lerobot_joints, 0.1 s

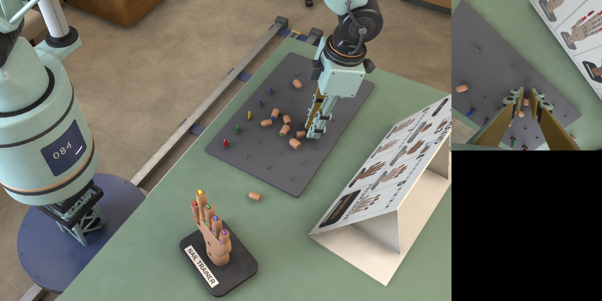R joints -30 48 99 -1 42 -4, 678 373 43, -14 -10 -99, 57 -82 0, 20. Torso joints 121. Base. Camera 972 -414 968, -37 51 -78, 84 55 -5
{"j1.pos": -30.3, "j2.pos": 48.2, "j3.pos": 99.2, "j4.pos": -1.3, "j5.pos": 42.4, "j6.pos": -3.6, "grip.pos": 11, "t1.pos": 120.7, "forward.pos": 0.0, "left.pos": 0.0, "turn_left.pos": 0.0}

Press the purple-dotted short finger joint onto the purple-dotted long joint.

{"j1.pos": -30.3, "j2.pos": 48.5, "j3.pos": 99.5, "j4.pos": -1.3, "j5.pos": 41.7, "j6.pos": -3.6, "grip.pos": 11, "t1.pos": 120.8, "forward.pos": 0.0, "left.pos": 0.2, "turn_left.pos": 0.0}
